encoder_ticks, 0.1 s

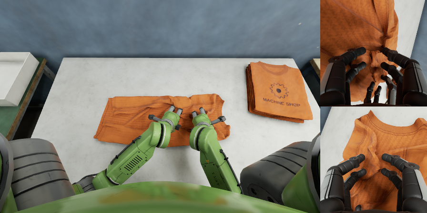R joints -23 -55 36 122 124 88 -27, 367 -209 52, 60 -27 -75, -76 -49 -43, 34, tips 19 -25 146, 18 25 146, -18 24 146, -18 -25 146. L joints -52 -29 26 114 139 87 2, 378 -74 52, 59 -32 -74, 69 -28 67, 32, tips 19 24 147, 18 -24 147, -18 -24 147, -18 24 146. Torso joints 690. Base. Head 0 63. Camera 93 -1 717, 45 0 -89, 0 -100 0
1785,1418,2461,3432,3456,3051,1745,34,19,-25,146,18,25,146,-18,24,146,-18,-25,146,1457,1717,2347,3351,3626,3033,2072,32,19,24,147,18,-24,147,-18,-24,147,-18,24,146,690,0,0,2048,2048,2766

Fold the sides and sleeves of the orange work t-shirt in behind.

1842,1418,2516,3442,3493,3149,1684,40,19,-28,146,18,27,146,-18,28,146,-18,-28,146,1483,1713,2390,3363,3616,3149,2047,39,19,28,147,18,-28,147,-18,-28,147,-18,28,146,690,0,0,2048,2048,2765
